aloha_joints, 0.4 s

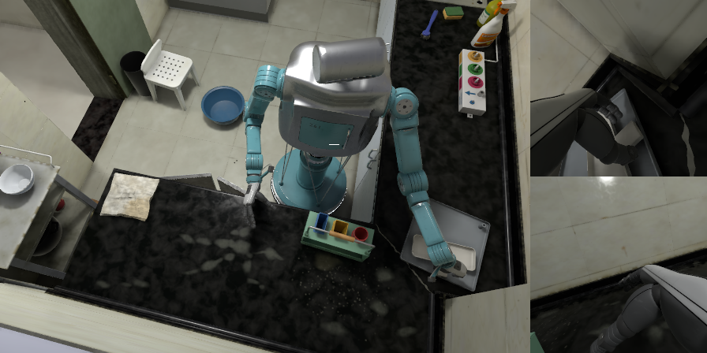R joints -6 16 -7 124 8 -31 68, 492 -174 135, 58 66 -47, 81 -55 23, 96, tips 15 -12 123, 21 106 124, 4 106 125. L joints 48 22 9 57 -25 -88 64, 535 559 52, -8 0 -100, -5 -100 0, 55, tips 15 -12 124, 21 -82 125, 4 -82 126. Torso joints 287. Base. Camera 898 -67 1449, -40 -10 -91, -21 98 -1
[0.832, 0.381, 0.160, 0.988, -0.435, -1.540, 1.111, 0.58, 0.015, -0.012, 0.124, 0.021, -0.082, 0.125, 0.004, -0.082, 0.126, -0.111, 0.278, -0.124, 2.165, 0.137, -0.537, 1.182, 1.00, 0.015, -0.012, 0.123, 0.021, 0.106, 0.124, 0.004, 0.106, 0.125, 0.287, 0.000, 0.000, 0.000]

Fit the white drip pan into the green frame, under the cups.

[0.826, 0.374, 0.159, 0.916, -0.441, -1.471, 1.150, 0.57, 0.015, -0.012, 0.124, 0.021, -0.081, 0.125, 0.004, -0.082, 0.125, -0.111, 0.278, -0.124, 2.165, 0.137, -0.536, 1.182, 1.00, 0.015, -0.012, 0.123, 0.021, 0.106, 0.124, 0.004, 0.106, 0.125, 0.287, 0.000, 0.000, 0.000]
